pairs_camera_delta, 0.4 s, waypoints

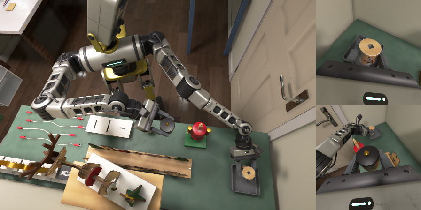R 39 83 674, 84 44 32, -33 87 -36, 56. L 395 302 776, 15 98 13, -99 15 5, 51. Base. Camera 941, -10 -41 -91

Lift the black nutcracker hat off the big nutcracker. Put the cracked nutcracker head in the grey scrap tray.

R: position x=+0 y=+0 z=+0 rotation rx=-0.1 ry=+0.1 rz=-0.1 grip=-14 | L: position x=+5 y=+29 z=+25 rotation rx=-0.6 ry=+0.1 rz=+0.1 grip=-14
